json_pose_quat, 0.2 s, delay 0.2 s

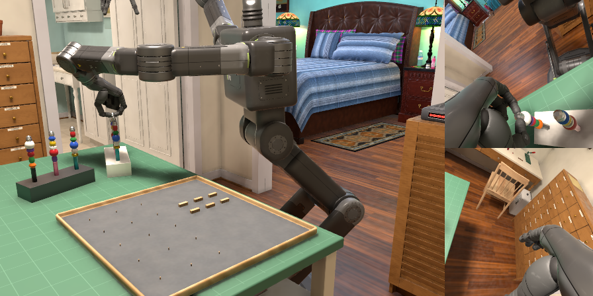R 418 -371 478, 0 0 -100, 100 0 0, 96, tips 15 -12 123, 21 106 124, 4 106 125, -13 107 122, -28 104 102. L 481 -19 143, 1 -1 -100, 87 50 0, 2, tips 18 -34 106, 18 -58 108, 7 -45 63, -10 -43 56, -22 -42 51. Base. Camera 479 1350 423, -24 -93 -28, -97 26 -1
{"right": {"position": [0.418, -0.371, 0.478], "rotation": [0.000, 0.707, 0.707, 0.002], "gripper": 0.096, "thumb": [0.015, -0.012, 0.123], "index": [0.021, 0.106, 0.124], "middle": [0.004, 0.106, 0.125], "ring": [-0.013, 0.107, 0.122], "little": [-0.028, 0.104, 0.102]}, "left": {"position": [0.481, -0.019, 0.143], "rotation": [0.005, 0.501, 0.865, -0.002], "gripper": 0.002, "thumb": [0.018, -0.034, 0.106], "index": [0.018, -0.058, 0.108], "middle": [0.007, -0.045, 0.063], "ring": [-0.010, -0.043, 0.056], "little": [-0.022, -0.042, 0.051]}, "base": [0.000, 0.000, 0.000]}

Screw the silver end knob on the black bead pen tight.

{"right": {"position": [0.417, -0.371, 0.478], "rotation": [0.001, 0.707, 0.707, 0.002]}, "left": {"position": [0.480, -0.018, 0.141], "rotation": [0.002, 0.637, 0.771, -0.001], "gripper": 0.000, "thumb": [0.017, -0.042, 0.102], "index": [0.020, -0.050, 0.105], "ring": [-0.011, -0.043, 0.056]}}
